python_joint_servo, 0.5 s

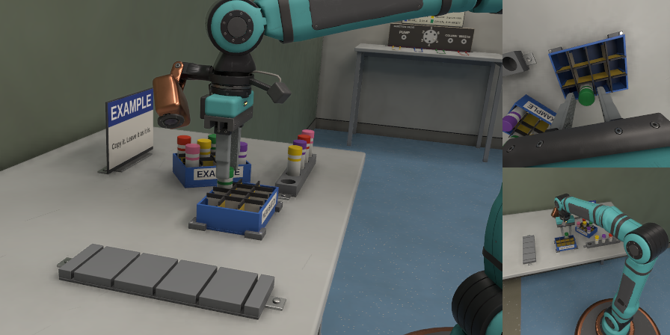R joints -12 -5 109 0 76 23, 585 110 78, 0 0 -100, 18 98 0, 39. Camera 492 958 342, 6 -95 -29, -100 -8 6
arm.servo_j([-0.208, -0.096, 1.899, -0.004, 1.334, 0.395])
arm.gripper.move(0.039)

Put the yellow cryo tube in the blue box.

arm.servo_j([-0.117, -0.173, 1.926, -0.003, 1.384, 0.304])
